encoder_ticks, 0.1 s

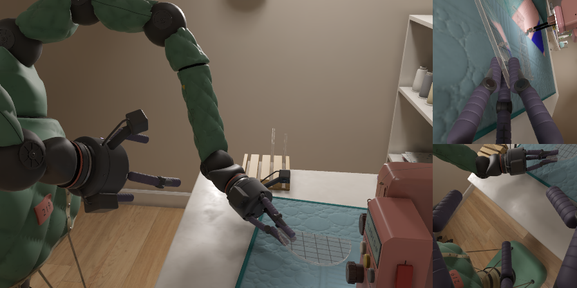R joints 28 1 39 115 76 49 21, 439 -142 228, 44 79 -43, 87 -49 1, 102. L joints 8 56 35 72 125 50 89, 672 -13 40, 68 -68 -28, 20 -20 96, 11. Torso joints 227. Camera 633 -765 542, -13 92 -38, 99 14 0
2365,2060,2489,3351,2909,2606,2285,102,2136,2690,2447,2865,3466,2612,3063,11,227

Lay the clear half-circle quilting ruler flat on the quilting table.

2365,2060,2489,3351,2909,2607,2285,102,2137,2699,2447,2858,3469,2616,3060,0,227
